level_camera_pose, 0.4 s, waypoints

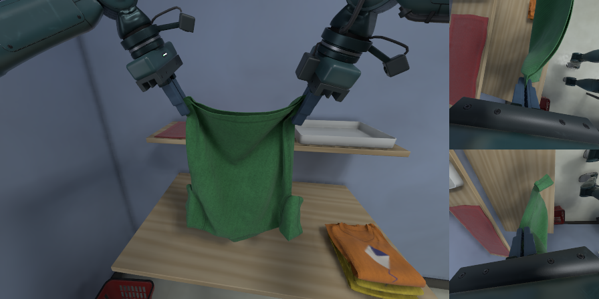R 154 87 359, -20 91 36, -13 33 -93, 3. L -90 74 391, 39 89 24, -14 32 -94, 3. Base. Head 8 24. Camera 1376, 0 41 91, 100 0 0
R538522340480591536487533407003 L478519348539589524486532406003 B500500500 E500500

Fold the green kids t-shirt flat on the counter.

R540522340488593534487532406002 L476518349533591525486531406000
